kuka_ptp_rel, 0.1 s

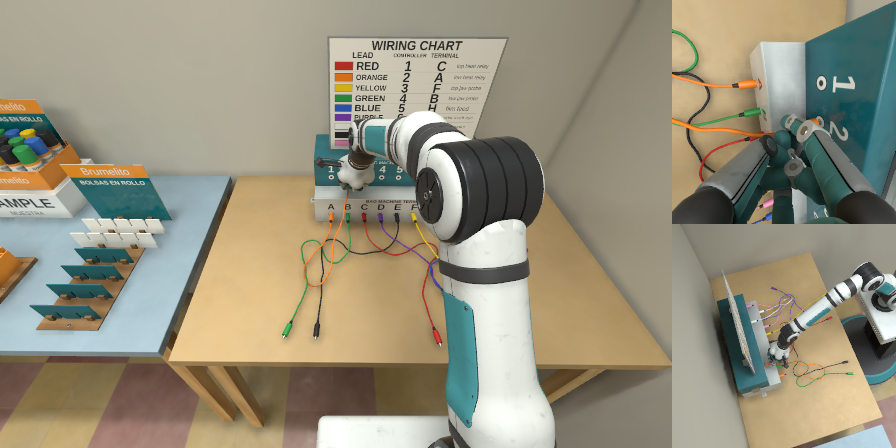R joints -11 32 84 2 38 67, 753 145 979, 41 11 -91, 51 -85 13, 12, tips 0 24 106, 12 -9 151, 4 5 146, 5 -10 126, 23 9 80. Torso joints 608. Base. Head 0 45. Camera 24 188 1557, 71 0 -71, 0 -100 0

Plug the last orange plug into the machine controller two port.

PTP_REL {A1 0.02, A2 0.19, A3 -0.25, A4 0.01, A5 0.06, A6 -0.02}
GRIP(21.3)
